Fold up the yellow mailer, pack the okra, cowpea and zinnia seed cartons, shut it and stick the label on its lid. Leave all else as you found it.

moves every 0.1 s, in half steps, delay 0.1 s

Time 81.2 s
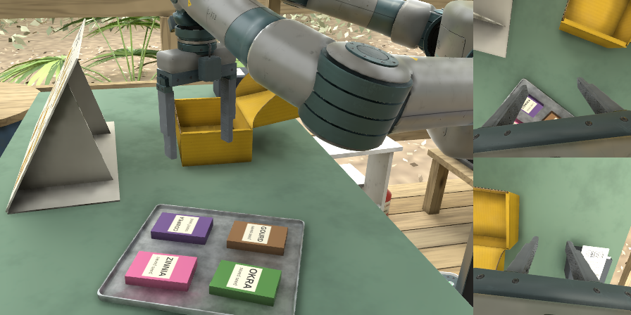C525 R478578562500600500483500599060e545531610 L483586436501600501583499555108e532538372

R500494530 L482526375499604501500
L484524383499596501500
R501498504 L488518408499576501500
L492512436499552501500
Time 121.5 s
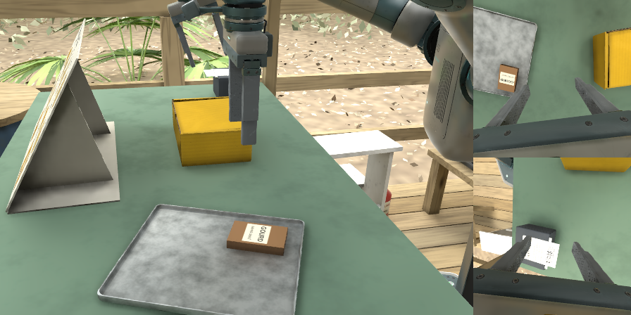C525 R481578581531595505407531481090e543520599 L502577439500600500481500598100e552501370

R509504568503500494500
R506502536
R504500516
hold
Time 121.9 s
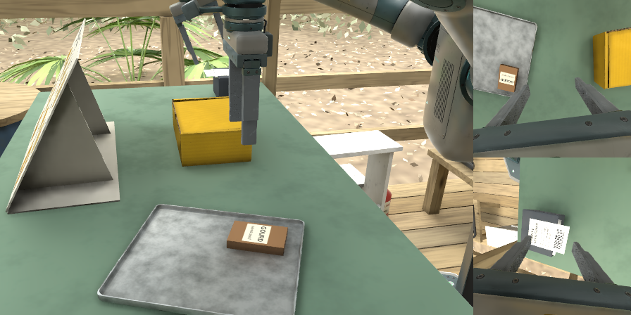C525 R482579593534594506408535482090e543521601 L502577439500600500481500598100e552501370

hold
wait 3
R504498499
R506498497
hold
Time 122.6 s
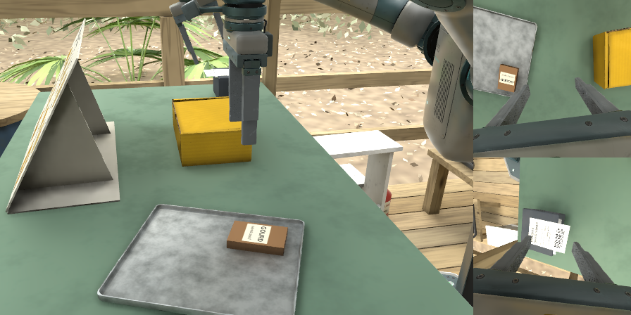C525 R482579593534594507408535482090e543521601 L502577439500600500481500598100e552501370

hold
hold
R499516501
R497532500
R510552502
